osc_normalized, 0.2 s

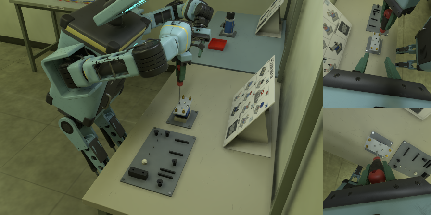R 375 37 229, 0 1 -100, 65 -76 -1, 33. L 387 205 262, 0 -66 -75, -100 0 0, 46. Base. Camera 694 -1068 856, -28 77 -57, 94 35 1

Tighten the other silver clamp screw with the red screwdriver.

[-0.003, 0.010, 0.000, -0.006, 0.013, -0.709, 0.99, 0.000, 0.000, 0.000, 0.000, 0.000, 0.000, 0.16, 0.000, 0.000, 0.000]
